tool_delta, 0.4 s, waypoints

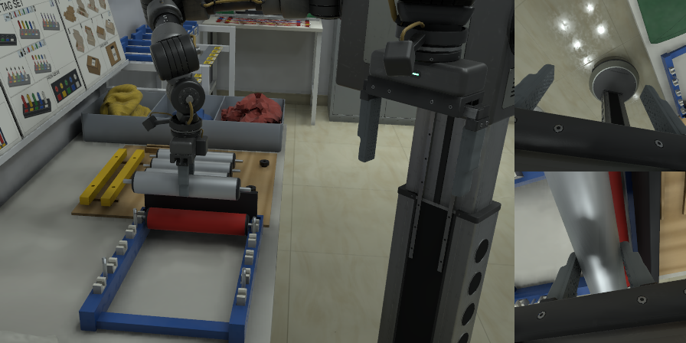R -138 535 1167, 0 100 0, 9 0 100, 49. L 178 239 590, 0 100 0, -68 0 73, 110. Base. Camera 691, 1 39 92, 100 -3 0

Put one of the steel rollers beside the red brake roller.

R482456504500500500490 L499500500500500500500 B500500500
